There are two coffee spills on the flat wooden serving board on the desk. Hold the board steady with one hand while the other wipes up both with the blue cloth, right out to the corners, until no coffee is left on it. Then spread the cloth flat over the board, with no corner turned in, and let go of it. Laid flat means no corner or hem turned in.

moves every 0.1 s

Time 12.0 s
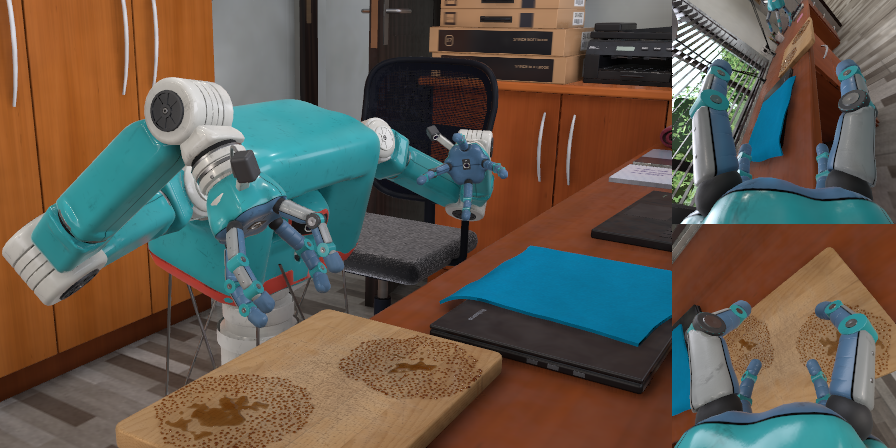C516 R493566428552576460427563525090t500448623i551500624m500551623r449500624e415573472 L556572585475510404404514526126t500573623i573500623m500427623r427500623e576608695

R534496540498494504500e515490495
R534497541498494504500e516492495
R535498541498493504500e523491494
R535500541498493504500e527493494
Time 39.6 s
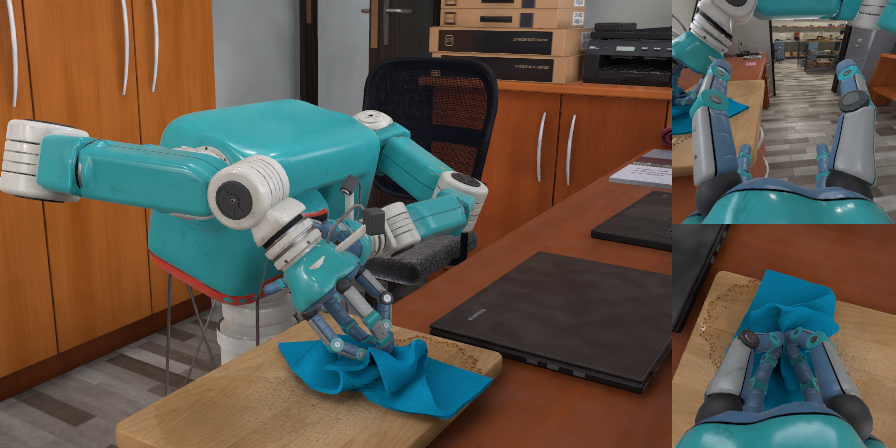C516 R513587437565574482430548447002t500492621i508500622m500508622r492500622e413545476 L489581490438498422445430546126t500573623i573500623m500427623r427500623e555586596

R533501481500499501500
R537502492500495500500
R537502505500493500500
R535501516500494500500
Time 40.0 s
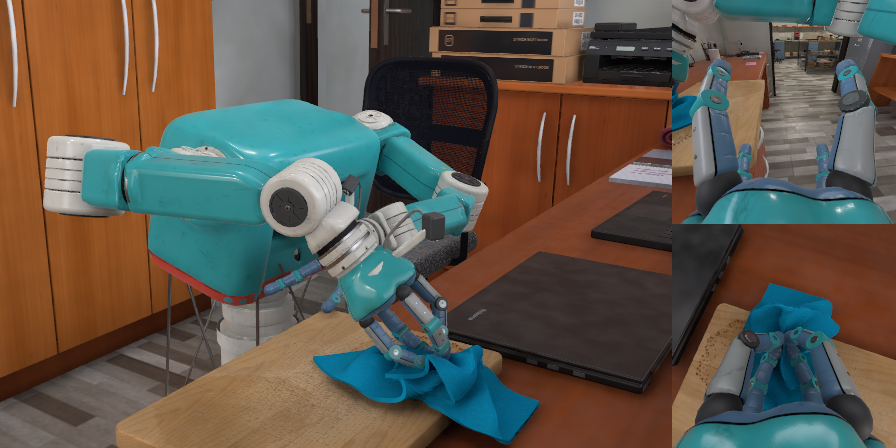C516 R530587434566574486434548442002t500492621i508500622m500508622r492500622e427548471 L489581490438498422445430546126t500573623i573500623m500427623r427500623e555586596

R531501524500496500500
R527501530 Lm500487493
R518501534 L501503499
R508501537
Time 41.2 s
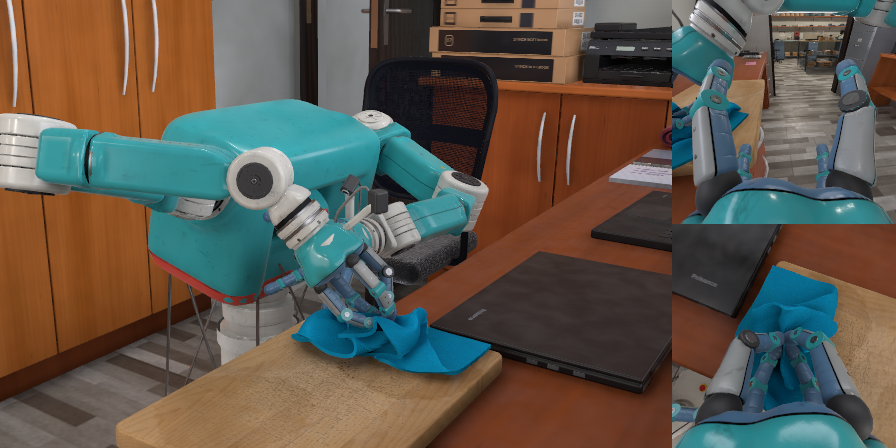C516 R515587458567574487436548440002t500492621i507500621m500507622r492500622e408543478 L489581490438498422445430545126t500573623i573500623m500427623r427500623e555585596

R473501471500502501500
R482501464500504501500
R494502461501506501500
R504502461501508501500
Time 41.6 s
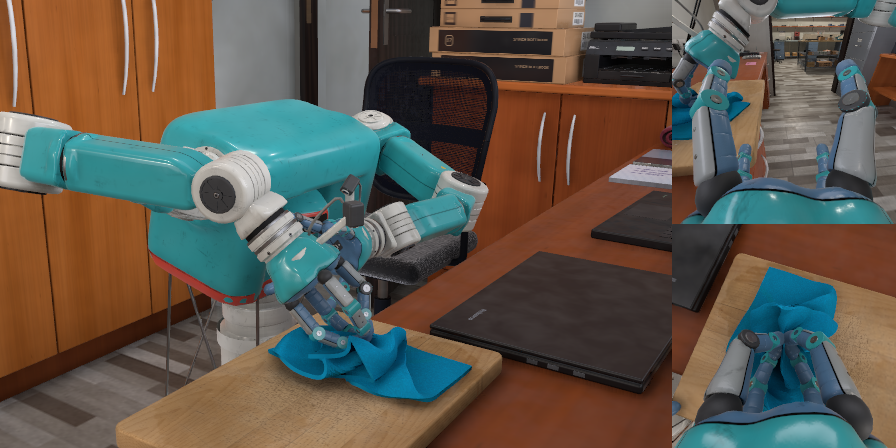C516 R508587442565574483432548445002t500493621i507500622m500508622r492500622e406543480 L489581490438498422445430546126t500573623i573500623m500427623r427500623e555586596

R515502465500507500500 Lm500488494
R525502471
R533501480500499500500
R537501489500496501500
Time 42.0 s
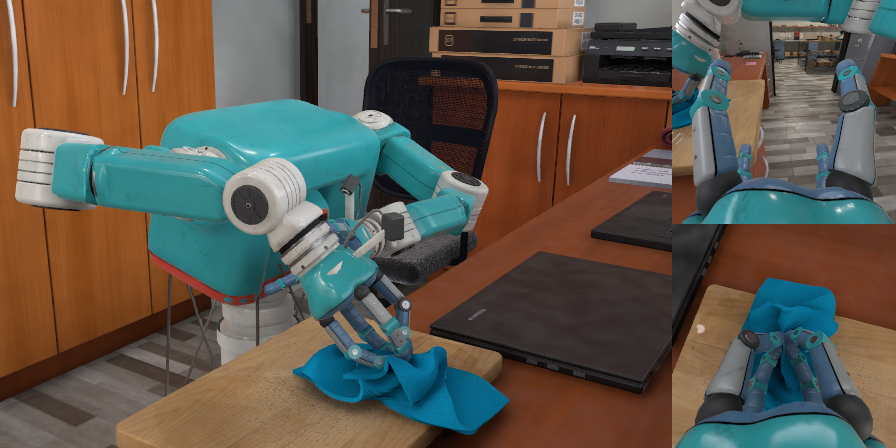C516 R518587432565574481430548447002t500493621i507500622m500508622r492500621e418547474 L489581490438498422445430545126t500573623i573500623m500427623r427500623e555585596

R538502501500494500500
R537501511500492500500
R534501521500494500500 Lm500488493
R530501527500497500500
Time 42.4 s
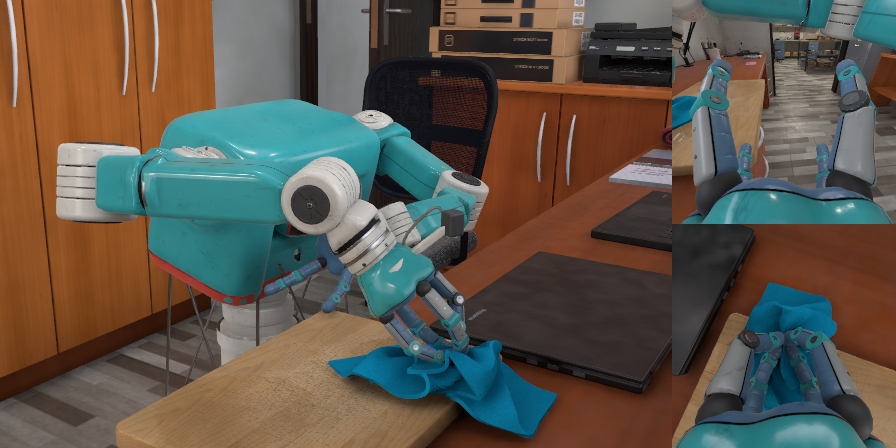C516 R534587438566574487435548441002t500493621i507500622m500508622r492500621e430550470 L489581490438498422445430545126t500573623i573500623m500428623r427500623e555585596

R522501533
R514501536
R500501535
R484501531
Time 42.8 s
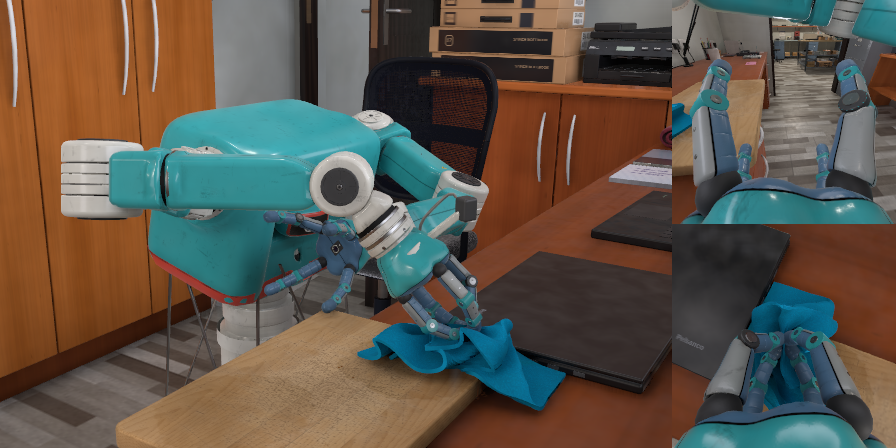C516 R537587452566574487435548440002t500493621i507500622m500508622r492500621e431549470 L489581490438498422445430545126t500573623i573500623m500428623r427500623e555585596

R471501524
R464501517
R461501508
R459502499
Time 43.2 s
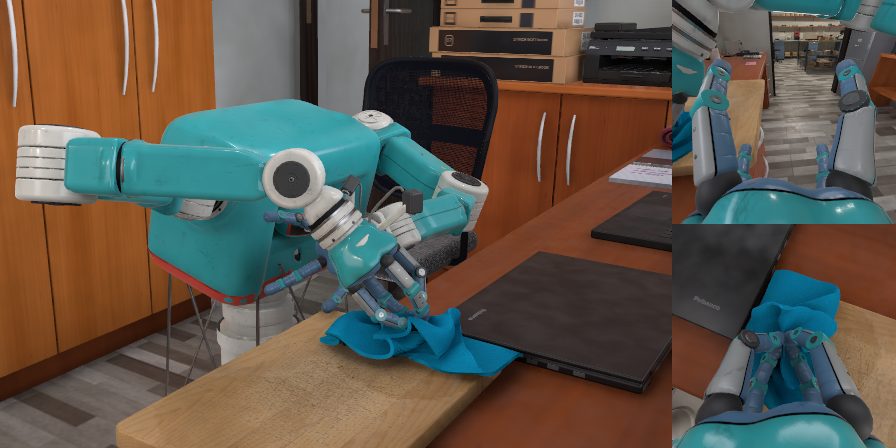C516 R525587458567574487436548440002t500493621i507500621m500507622r492500621e417546474 L489581490438498422445430545126t500573623i573500623m500427623r427500623e555585596

R463502488
R469501477
R481501467500501501500
R494501463500503501500
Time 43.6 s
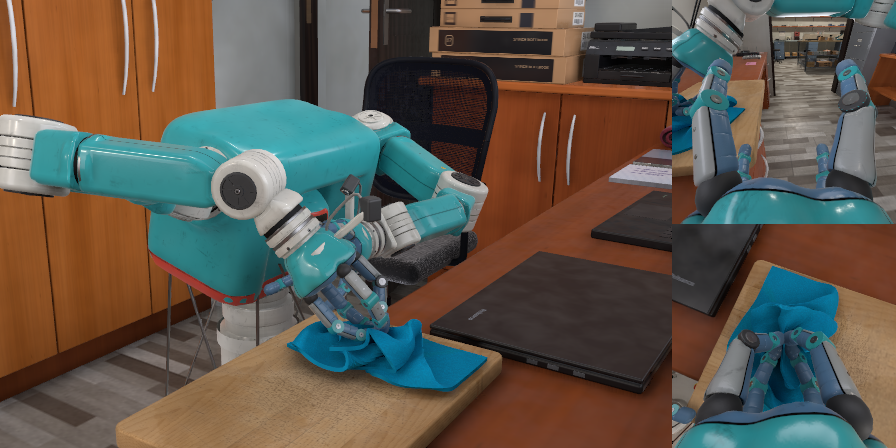C516 R513587447566574487435548441002t500493621i507500621m500508622r492500621e408544478 L489581490438498422445430546126t500573623i573500623m500427623r427500623e555586596

R511502467
R524501475 Lm500488495
R527501487500499500500
R523501499500498500500
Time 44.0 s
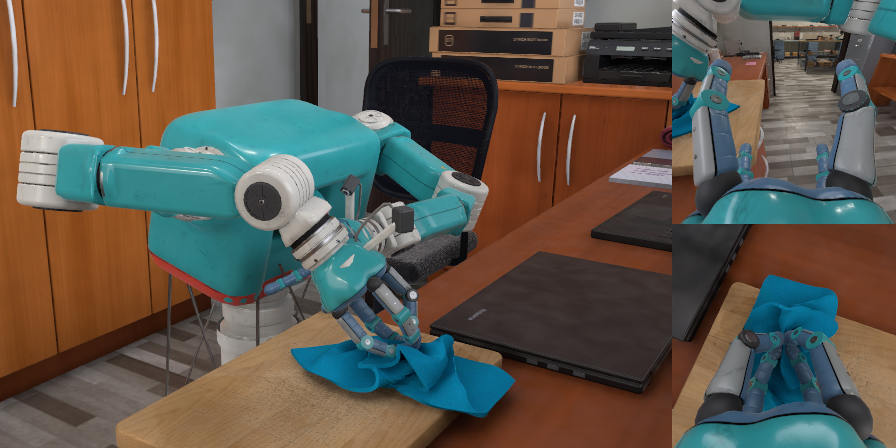C516 R522587439566574487435548441002t500493621i507500621m500508622r492500621e418547473 L489581490438498422445430545126t500573623i573500623m500427624r427500623e555585596

R514501503500498500500
R507501502 Lm500488493
hold
hold
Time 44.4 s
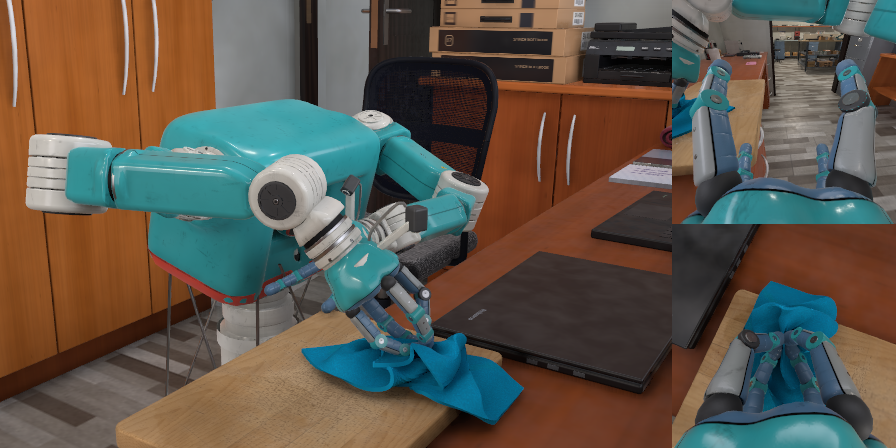C516 R524587440566574487435548441002t500493621i507500621m500508622r492500621e421548472 L489581490438498422445430545126t500573623i573500623m500428624r427500623e555585596

R502498501501501499500
R503493502502503497500
R504485503504505495500
R505476504506508492500 Lm500487493
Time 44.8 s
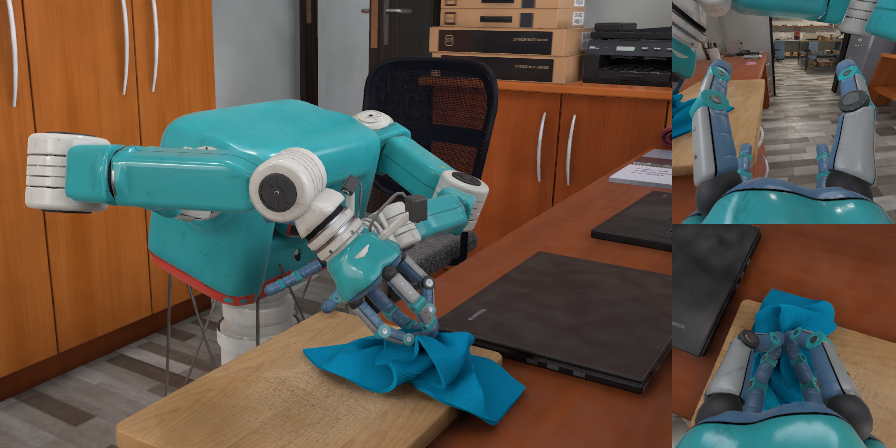C516 R525584441568572487435552445002t500493621i507500622m500508622r492500621e421548473 L489581490438498422445430545126t500573623i573500623m500428624r427500623e556585596

R507469505507510490500
R508466506508511488500
R508465506508512488500 L501500500
R508464506508513488500 L501496500t500496500i496500500m500497497r504500500
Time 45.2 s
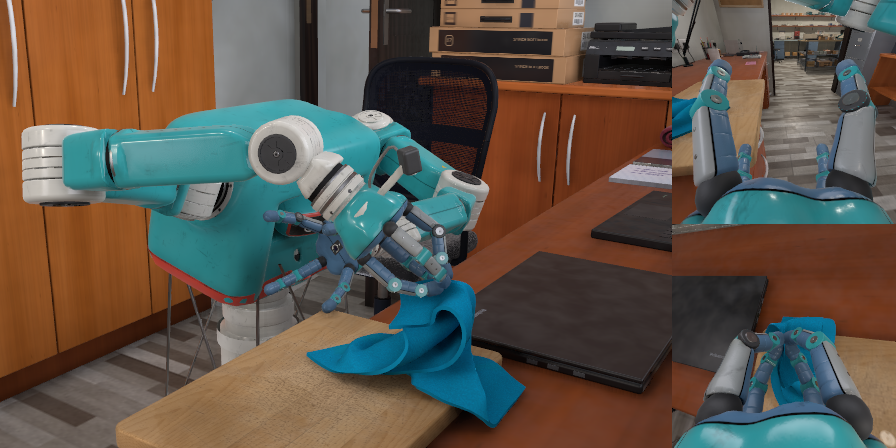C516 R529568444577561482437569465002t500493621i507500622m500508621r492500622e419546474 L489580490438498422445430545126t500573623i573500623m500426622r427500623e556585596

R508464506509513488500 L504493501500498502500t500488500i488500500m500511500r512500500
R508464507509512488500 L508492503498496502500t500488500i488500500m500515501r512500500
R508464508508512488500 L510489504495494503500t500490500i489500500m500515502r511500500
R508464508508512487500 L513487505494492504500t500494500i489500500m500513501r511500500
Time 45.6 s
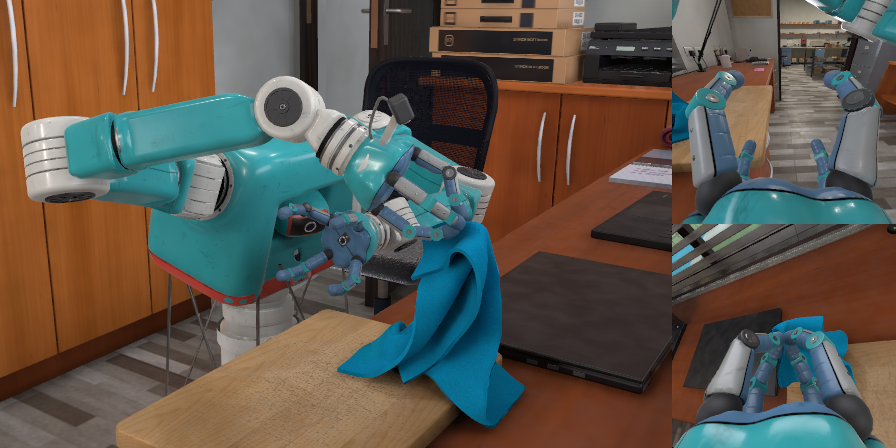C516 R533555446582551475444581483001t500493621i508500622m500507621r492500622e420544474 L493577491442494419445430545108t500560623i560500623m500438623r440500623e559583597

R507465508509513488500t500527476 L514487506493491504500t500495500i489500500m500513501r511500500
R507465509509513488500 L515486506493491504500t500496500i489500500m500512500r511500500
R507466511509513488500 L515486507493491504500t500495500i489500500m500511500r511500500
R507466512508512488500m500462459e509493500 L515486508493491504500t500493500i489500500m500511500r511500500
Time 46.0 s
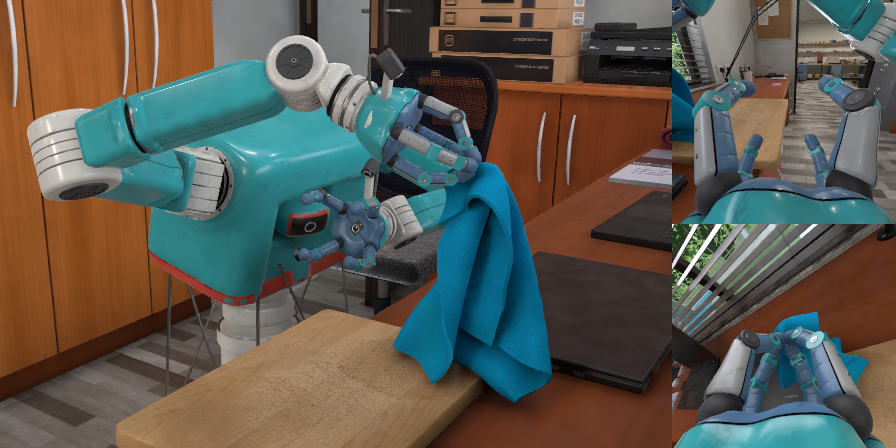C516 R536540449585540465458591504000t500493621i508500622m500507621r492500622e423542474 L499572493454482413443431544088t500554624i547500624m500452623r453500624e563581600

R505466514508512488500 L517486510494490504500t500492500i488500500m500512500r512500500
R504466516509513488500 L519485513495490503500t500491500i495500500m500510500r505500500
R504468519509513488500 L520484516498490502500t500491500i495500500m500505500r505500500
R503469521508512488500 L522485519501489501500t500491500i496500500m500504500r504500500
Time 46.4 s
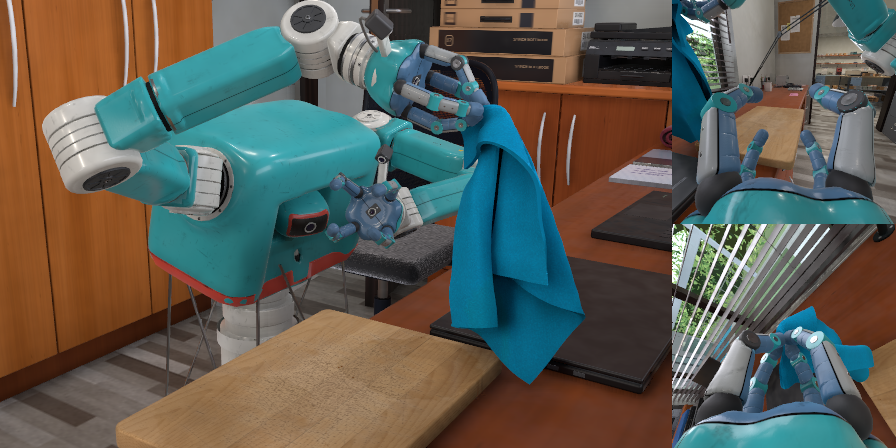C516 R539526456583531454477595522000t500494620i508500622m500507621r492500622e428539474 L508565499469474409440431540067t500544624i538500624m500463624r462500624e569577604

R500471524508512487500 L522485521504490500500t500497499i492500498m500508498r508500498
R499474527509512488500m500462460 L521487523507491499500t500485496i475500492m500524492r525500492
R498478528509512489500 L521488524509492498500t500497499i496500499m500504499r504500499
R497481528508512489500 L520489524509493498500t500485496i486500495m500514495r514500495
